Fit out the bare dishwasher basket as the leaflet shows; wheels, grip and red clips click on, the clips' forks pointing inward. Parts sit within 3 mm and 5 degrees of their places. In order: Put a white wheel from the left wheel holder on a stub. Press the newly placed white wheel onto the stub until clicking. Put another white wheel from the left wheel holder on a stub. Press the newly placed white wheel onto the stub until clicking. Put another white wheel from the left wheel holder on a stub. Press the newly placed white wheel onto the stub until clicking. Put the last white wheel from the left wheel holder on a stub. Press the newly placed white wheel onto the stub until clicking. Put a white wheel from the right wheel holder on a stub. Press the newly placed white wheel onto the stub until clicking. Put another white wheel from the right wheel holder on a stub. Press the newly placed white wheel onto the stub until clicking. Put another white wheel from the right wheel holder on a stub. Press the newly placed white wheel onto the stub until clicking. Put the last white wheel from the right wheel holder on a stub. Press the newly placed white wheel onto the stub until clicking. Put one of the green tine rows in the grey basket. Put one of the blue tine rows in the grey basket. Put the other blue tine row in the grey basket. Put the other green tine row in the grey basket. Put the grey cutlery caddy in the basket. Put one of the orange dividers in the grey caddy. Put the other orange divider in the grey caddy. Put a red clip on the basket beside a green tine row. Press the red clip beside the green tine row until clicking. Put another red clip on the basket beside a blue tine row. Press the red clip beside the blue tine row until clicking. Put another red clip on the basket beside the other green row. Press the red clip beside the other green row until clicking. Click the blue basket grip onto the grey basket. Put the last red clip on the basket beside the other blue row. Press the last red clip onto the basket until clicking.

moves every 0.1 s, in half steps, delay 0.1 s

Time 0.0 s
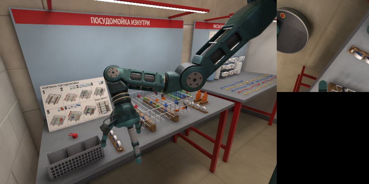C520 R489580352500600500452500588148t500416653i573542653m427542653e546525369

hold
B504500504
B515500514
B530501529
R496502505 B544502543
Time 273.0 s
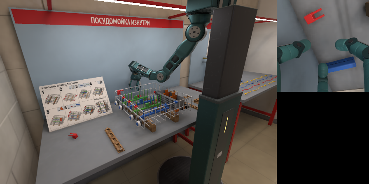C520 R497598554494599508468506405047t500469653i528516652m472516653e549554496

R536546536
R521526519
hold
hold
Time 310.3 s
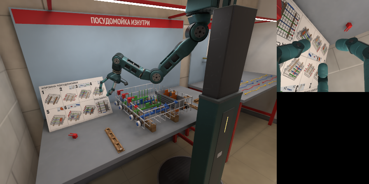C520 R445572471444578471469448420048t500468653i528516652m472516652e531547470

R491496531481532508500
R494496531480532510500
R494496531481532511500
R495494529483532509500
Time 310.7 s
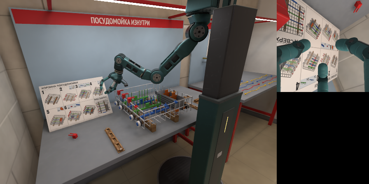C520 R443571477433570475456436437048t500468653i528516652m472516652e533549474

R495494529481532508500
R497494530481532508500
R497496530481532508500
R498494529481532508500
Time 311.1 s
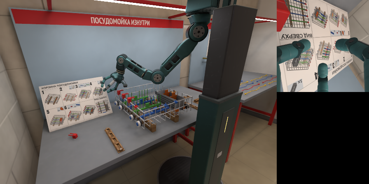C520 R442570484424563483448426458048t500468653i528516652m472516652e535550476

R498494529481532508500
R498494529481532508500
R501494528479532507500
R501494528479532507500
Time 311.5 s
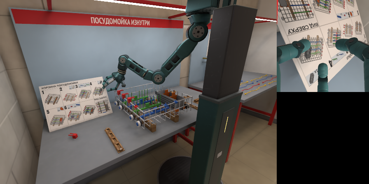C520 R441568490418557494445418482048t500468653i528516652m472516652e536551478

R501494528479532507500
R501496528479532507500
R503496528481532505500
R505498529481532505500
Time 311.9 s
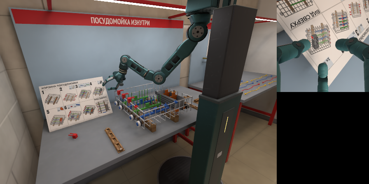C520 R441567497415553505448415508048t500468653i528516652m472516652e538552480

R505498529481532505500
R506500528481532505500
R508500529479532507500
R509502530479532504500
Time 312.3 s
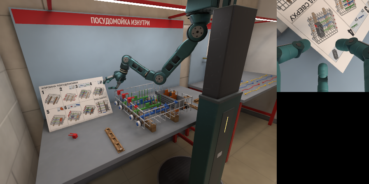C520 R443567503416551518456416532048t500468653i528516652m472516652e540553481

R511502529479532504500
R511502529479532504500
R512504530480532502500
R511504529479532501500
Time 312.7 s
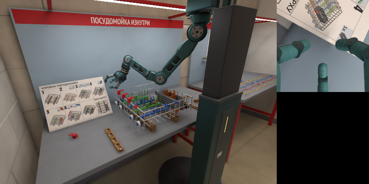C520 R445568510420553530468422553048t500468653i528516652m472516652e541553483

R512506527479532501500
R512508530479532501500
R512510530479532501500
R512512527477532500500
